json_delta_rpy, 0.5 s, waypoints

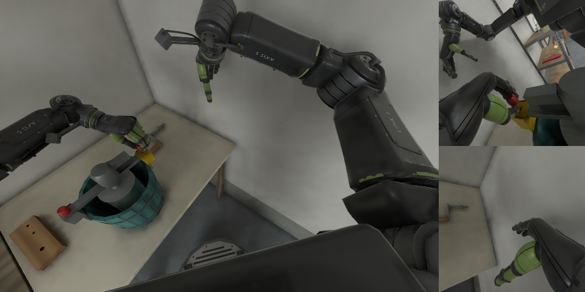R 554 -73 1150, 0 -1 -100, 100 0 0, 96, tips 15 -12 123, 21 106 124, 4 106 125, -13 107 122, -28 104 102. L 467 167 1014, -20 -42 -89, 26 85 -46, 8, tips 14 -35 123, 23 -60 125, 6 -56 124, -10 -43 56, -22 -41 51. Base. Camera 98 -15 1433, 60 -13 -79, -22 -98 0

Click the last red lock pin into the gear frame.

{"right": {"position": {"x": 0.2, "y": 0.0, "z": -0.1}, "rotation": {"roll": 0.1, "pitch": 0.0, "yaw": 0.0}, "thumb": {"thumb_x": 0.0, "thumb_y": 0.1, "thumb_z": 0.0}}, "left": {"position": {"x": 0.1, "y": -0.7, "z": -4.7}, "grip": 0.00, "thumb": {"thumb_x": 2.1, "thumb_y": -10.0, "thumb_z": -2.7}, "index": {"index_x": -1.5, "index_y": 9.2, "index_z": -3.0}, "middle": {"middle_x": 0.0, "middle_y": 2.4, "middle_z": -1.5}, "ring": {"ring_x": -0.1, "ring_y": 0.5, "ring_z": 0.3}, "little": {"little_x": 0.4, "little_y": 0.0, "little_z": 0.1}}}
